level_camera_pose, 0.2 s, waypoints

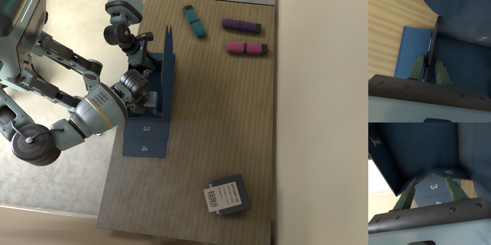R -149 907 349, -1 100 -1, 100 1 -8, 70. L -130 941 570, 50 86 -4, -7 0 -100, 27. Base. Camera 986, 0 95 31, 100 0 0
R463727337499600499600501492070 L468735392550586496493500400027 B500500500

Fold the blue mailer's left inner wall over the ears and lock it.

R462730337497600499600503492071 L468739393551586502493506400000 B500501500
